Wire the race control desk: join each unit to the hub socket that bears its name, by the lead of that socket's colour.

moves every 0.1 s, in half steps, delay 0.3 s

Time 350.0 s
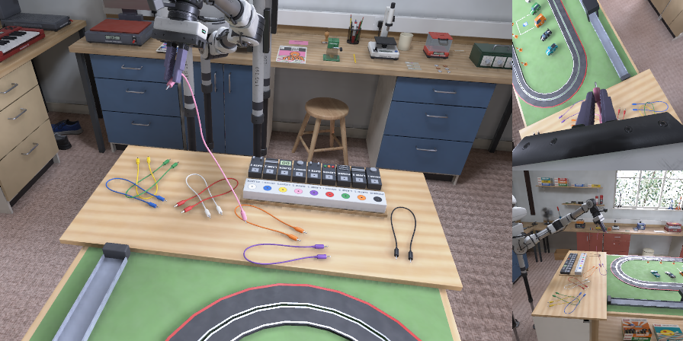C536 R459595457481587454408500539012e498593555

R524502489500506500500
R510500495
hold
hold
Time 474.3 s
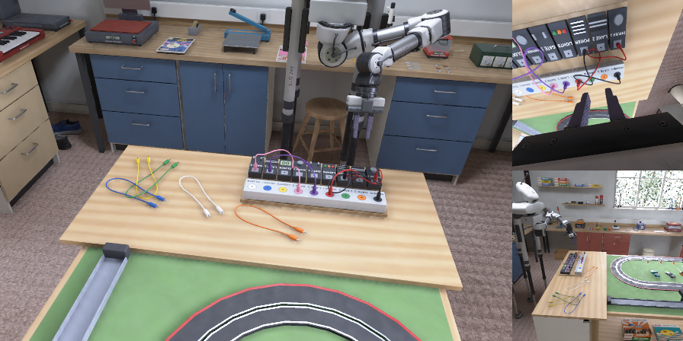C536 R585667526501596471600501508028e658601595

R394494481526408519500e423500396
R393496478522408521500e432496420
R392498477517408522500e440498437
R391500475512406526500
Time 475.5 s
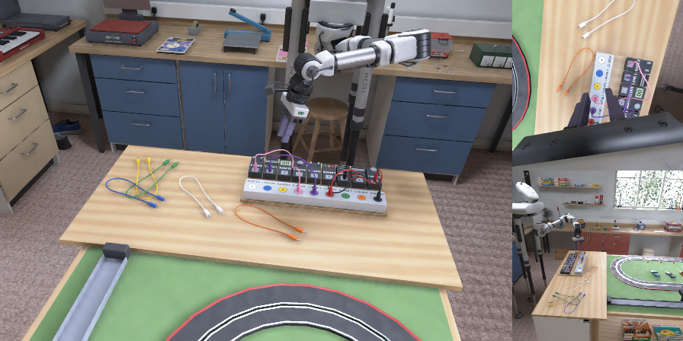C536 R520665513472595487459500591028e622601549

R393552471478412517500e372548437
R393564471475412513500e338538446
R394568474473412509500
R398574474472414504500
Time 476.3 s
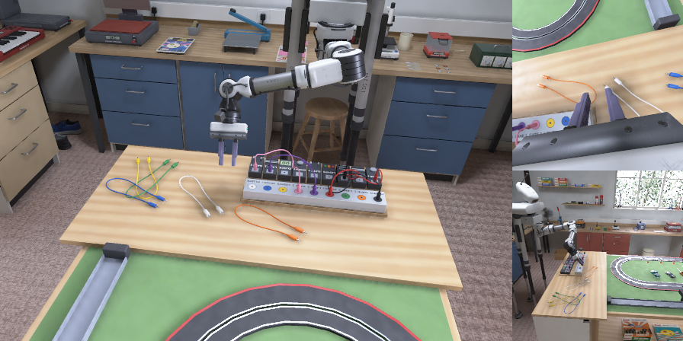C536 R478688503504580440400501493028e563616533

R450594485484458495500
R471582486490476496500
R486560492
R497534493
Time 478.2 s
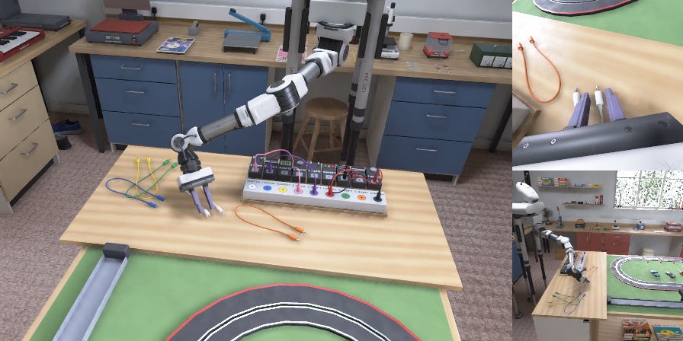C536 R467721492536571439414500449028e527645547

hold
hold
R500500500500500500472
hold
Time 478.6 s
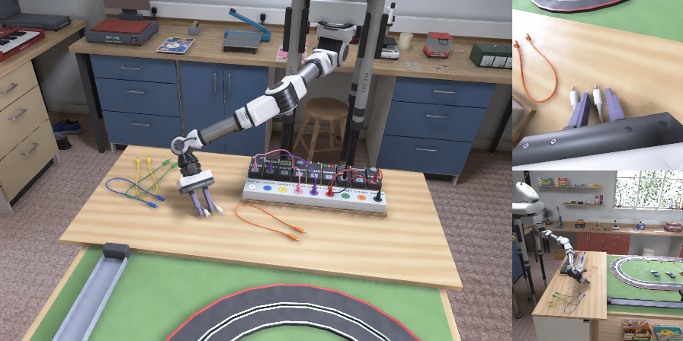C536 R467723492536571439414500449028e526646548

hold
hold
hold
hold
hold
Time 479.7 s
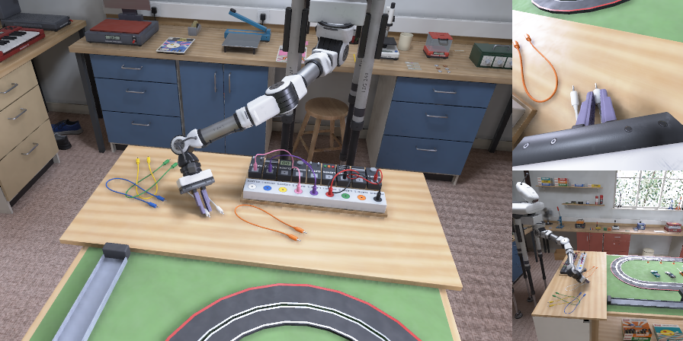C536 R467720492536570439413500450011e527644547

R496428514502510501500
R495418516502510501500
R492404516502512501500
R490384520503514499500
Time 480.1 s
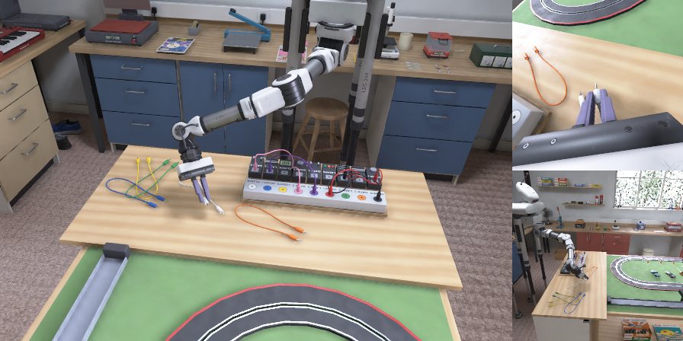C536 R466707494531571437411500455011e532635543

R490370524504516500500
R488362528504516500500
R488362530504516500500
R487362532504516500500
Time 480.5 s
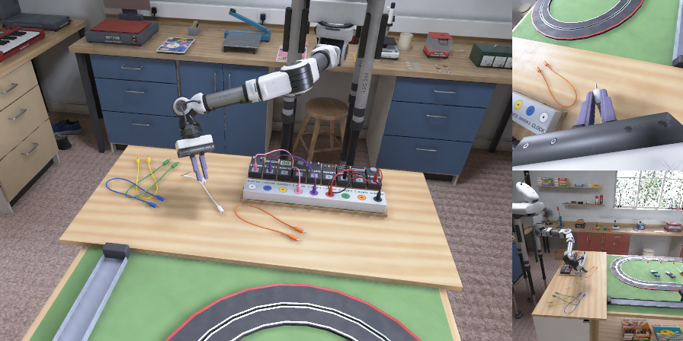C536 R464685498524573436407500465011e538621540

R487362532506516501500
R487362532506516501500
R485362531506516501500
R488362528506516501500
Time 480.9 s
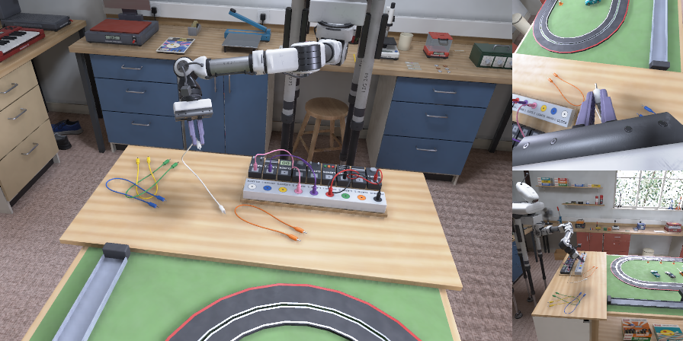C536 R462657504516575436403500476011e543606541

R490362524506516501500
R496366514509516501500
R504372500510516499500
R519394481509518501500
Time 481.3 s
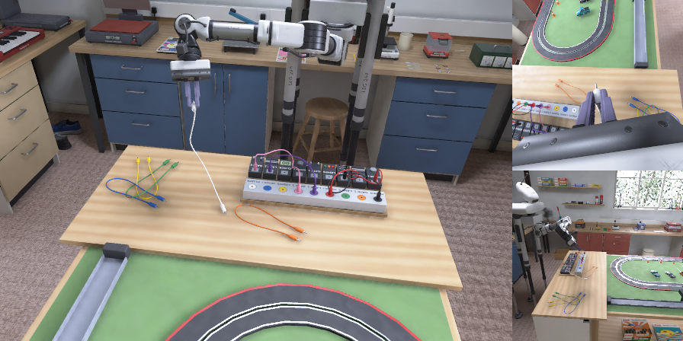C536 R459629510508578438401500487011e545593546

R530418467507518500500e529490495
R539432456507516500500e531500488
R542436451507516500500
R547438444507518500500
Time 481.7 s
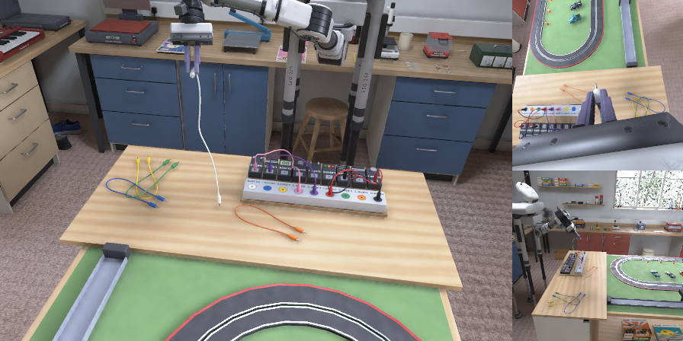C536 R462607508500581442400500500011e549585548

R556444433507520500500
R571466412507520500500
R582492398504520500500
R586506396503520499500
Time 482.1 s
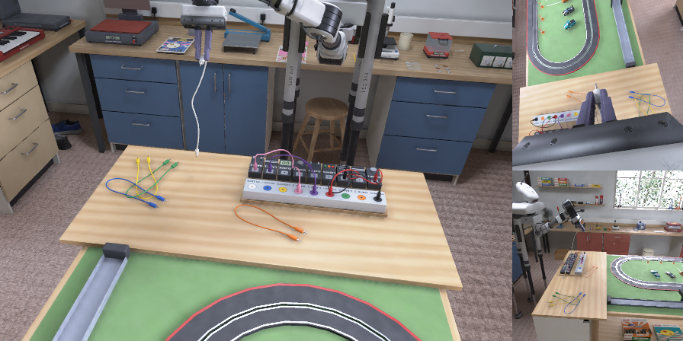C536 R471594497494585447401500512011e555584547

R583506401503518499500
R572504415503516499500
R563506426500514500500
R553504437500512500500
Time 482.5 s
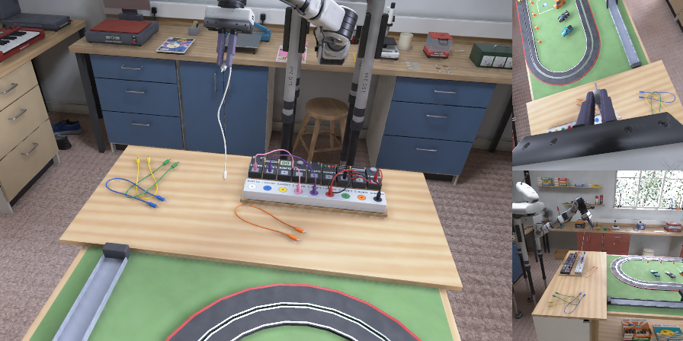C536 R488594476487586451403500525011e566586543

R549504443500510500500
R542502451500508500500
R536504457500508500500
R527502468
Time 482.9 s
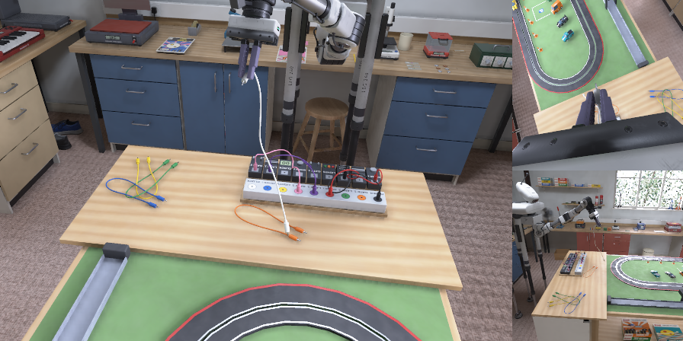C536 R499595463483587453406499534011e570588542

R518500478500504500500
hold
R504500498
hold
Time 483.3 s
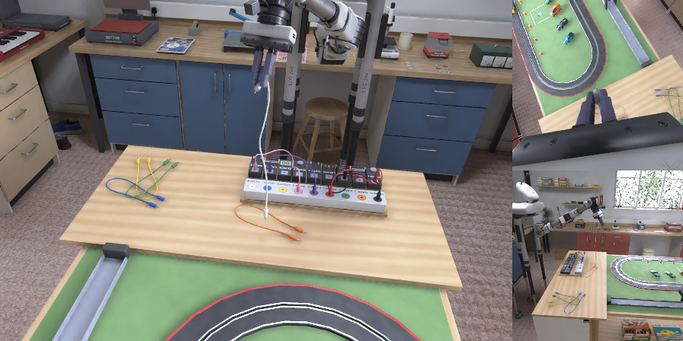C536 R505595456481587454407499538011e569589541

hold
hold
hold
B500498500
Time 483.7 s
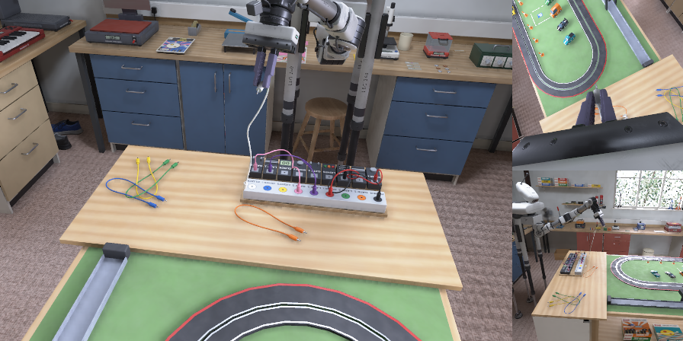C536 R506595455480586454408499538011e570589541

B500495500
B500490500
R497500501 B500484500
B499478500
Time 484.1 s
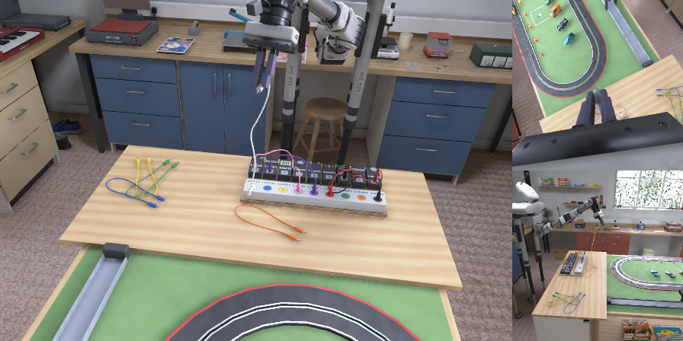C536 R505595455480586454408499538011e569589541

B499473501
B499469501
B500465501
B499462500
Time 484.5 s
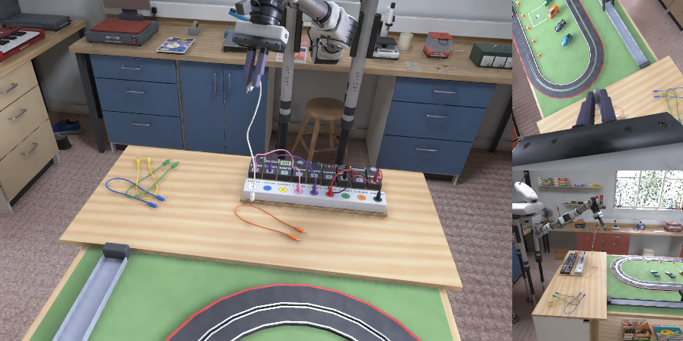C536 R497595457480587454408499538011e561589543

B499459500
B499456500
B499454501
B499454501
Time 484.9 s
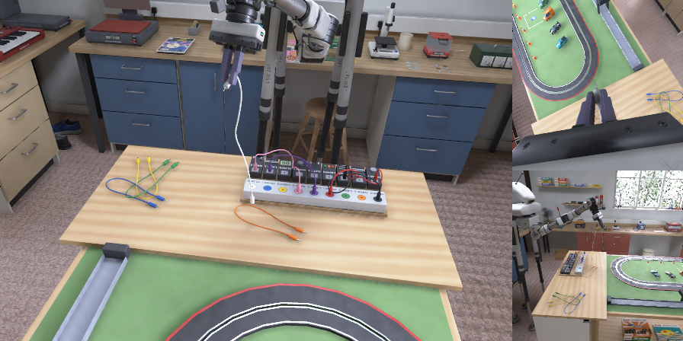C536 R483595460480587454407499538011e547589546

B499454501
B499454500
B499455500
B499457500
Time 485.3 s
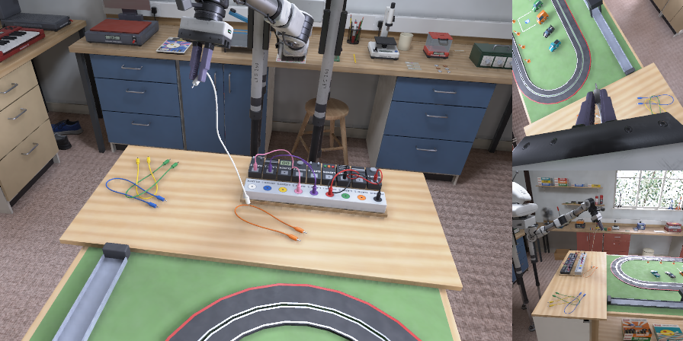C536 R465595463481587454407499538011e529589549

B499459501
B499462501
B499466501
B500470500
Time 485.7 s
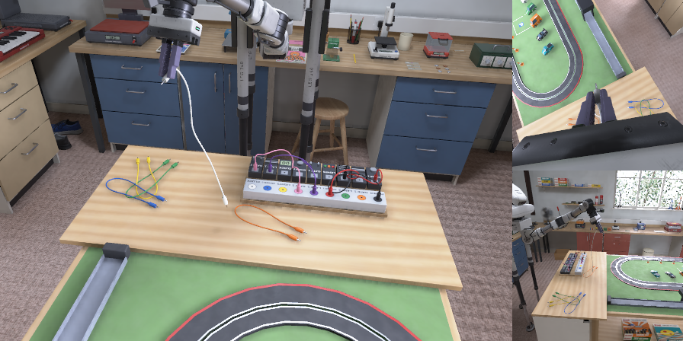C536 R448595466481587454407499538011e511589552

B500474500
B500479500
B499484501
B500490500
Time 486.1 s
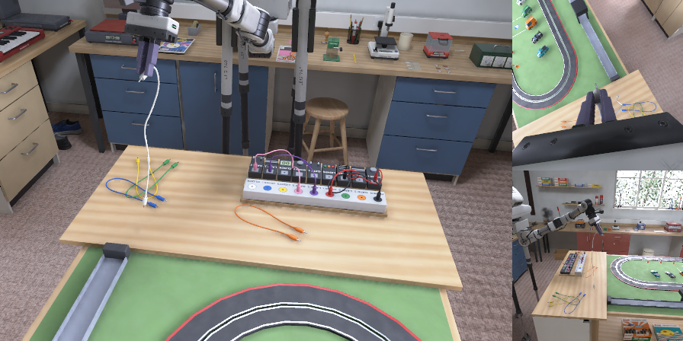C536 R436595468481586454407499537011e499589554

hold
hold
hold
hold
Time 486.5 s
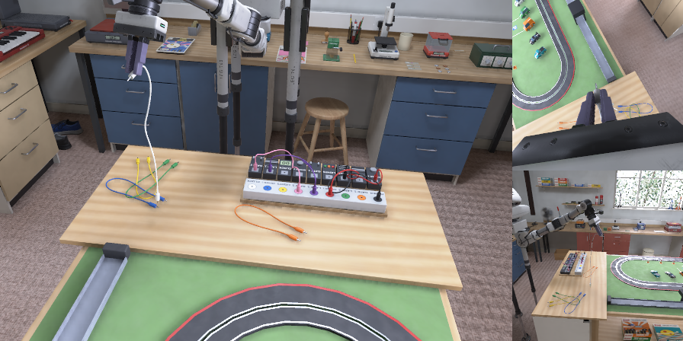C536 R431595469481586454407500537011e495589555

hold
hold
hold
hold
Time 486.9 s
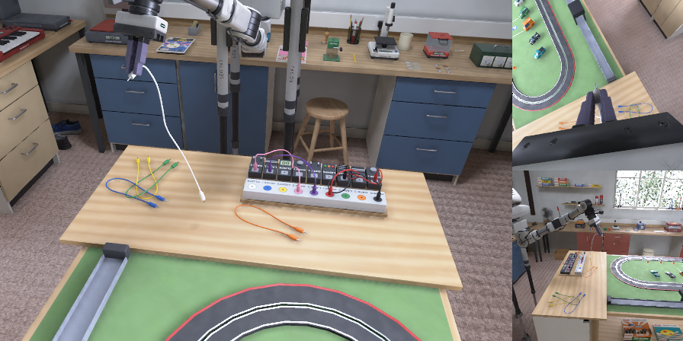C536 R432595469481586454407499537011e495589555

hold
hold
hold
hold
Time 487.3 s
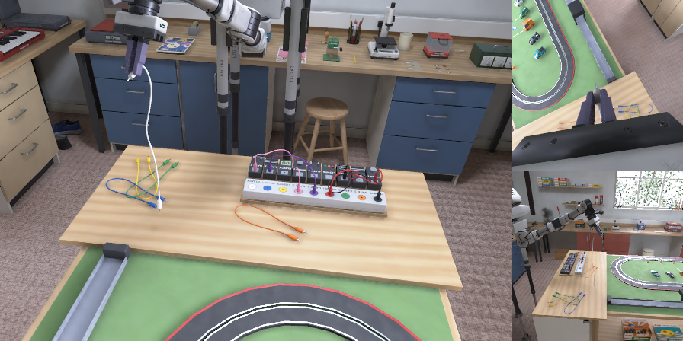C536 R431595469481586454407499537011e495589555

hold
hold
hold
hold
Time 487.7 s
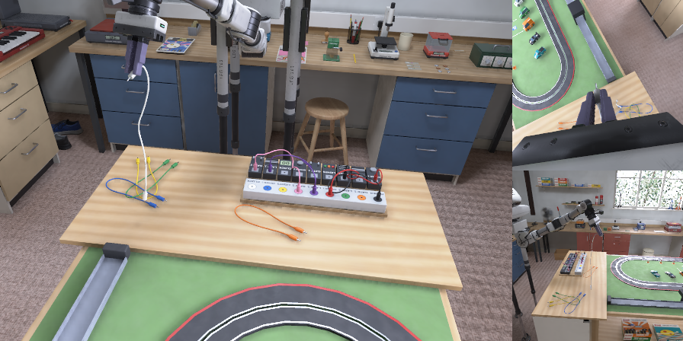C536 R431595469481586454407499537011e495589555

hold
hold
hold
hold
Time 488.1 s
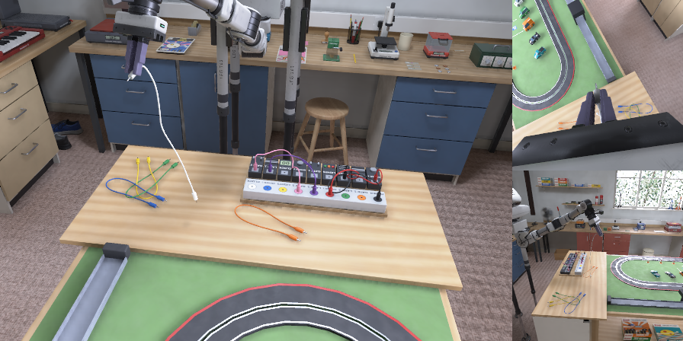C536 R431595469481587454407499537011e495589555

hold
hold
hold
hold
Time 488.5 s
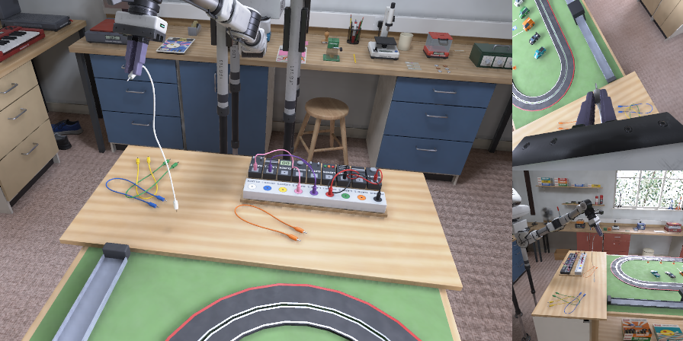C536 R431595469481587454407499537011e495589555

hold
hold
hold
hold
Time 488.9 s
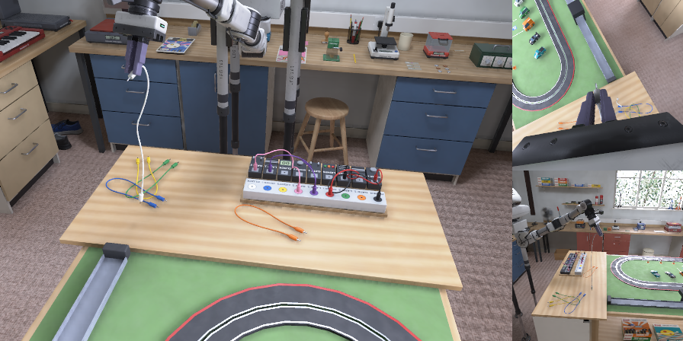C536 R431595469481586454407499537011e495589555

hold
hold
hold
hold
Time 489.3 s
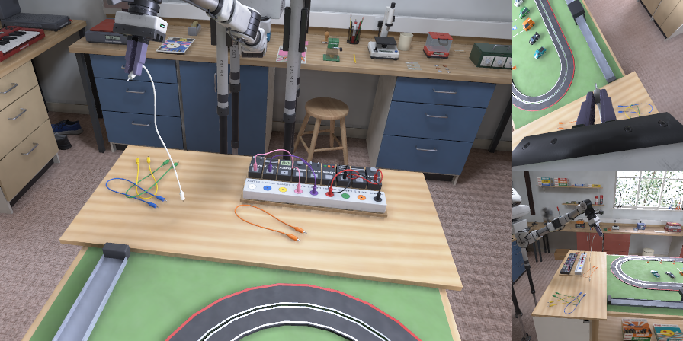C536 R431595469481587454407499537011e495589555

hold
hold
hold
R502524501500496500500
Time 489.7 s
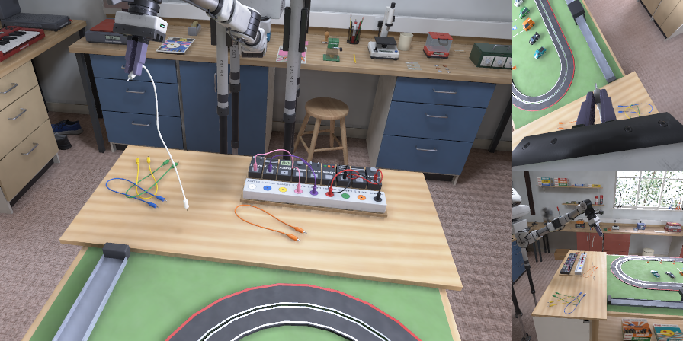C536 R431595469481587454407499537011e495589555

R505554503500490500500
R518592509503480499500
R533612518507474497500
R563608539514470497500
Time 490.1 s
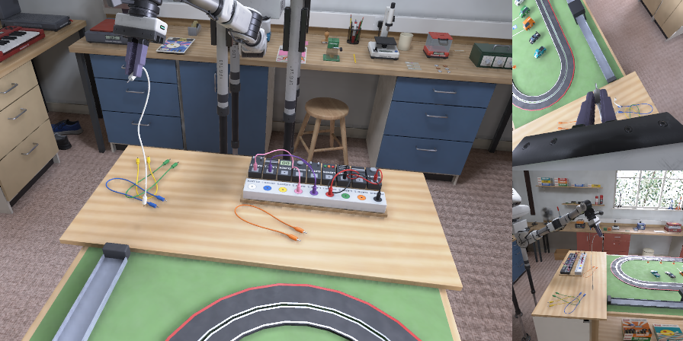C536 R432600469482586453406500535011e498592554

R589588558522468495500
R609568568531468496500
R614562574537468497500
R614560574540468499500
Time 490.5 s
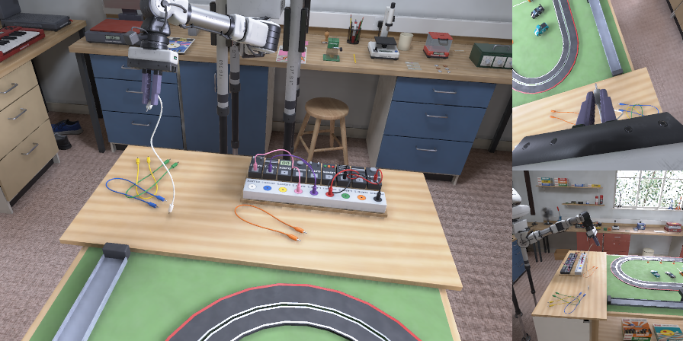C536 R443620476493590457401500515011e515599552

R613562572544470501500e580522519
R609566570547470503500e577518524
R603574569551470506500e573508531
R595584564551470508500e568516531
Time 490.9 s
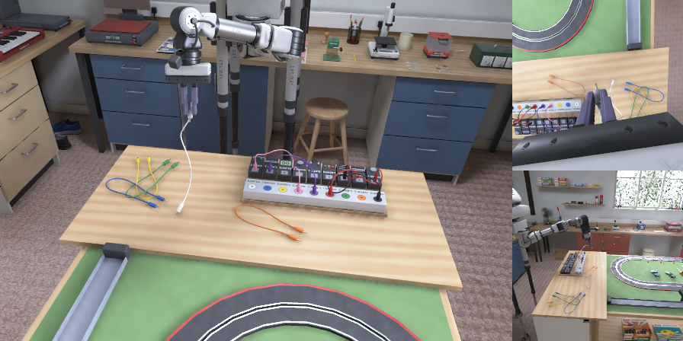C536 R466633490501598481400500494011e533604555

R587592557549470512500e565522531
R580600552547470515500e561544524
R573606550546472517500e555544525
R562612544547474520500e545558519
